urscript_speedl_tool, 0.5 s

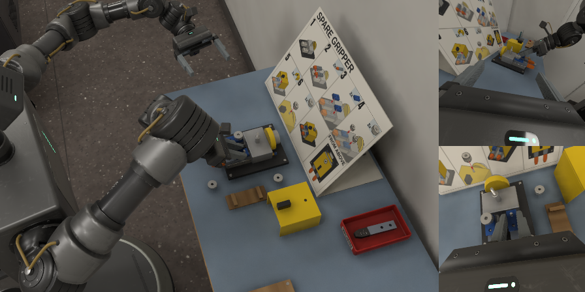R 1 1127 718, 69 69 20, 28 0 -96, 21. L -82 1068 985, 51 12 -85, -85 -5 -52, 110. Base. Camera 1190, -4 84 55, 100 5 0

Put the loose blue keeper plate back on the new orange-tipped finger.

speedl(in_tool([-0.002, 0.000, 0.002, 0.00, 0.00, 0.00]), a=5) # right
rq_move(255) # right
speedl(in_tool([0.000, 0.000, 0.000, 0.00, 0.00, 0.00]), a=5) # left
rq_move(0) # left
set_base([0.000, 0.000, 0.000])
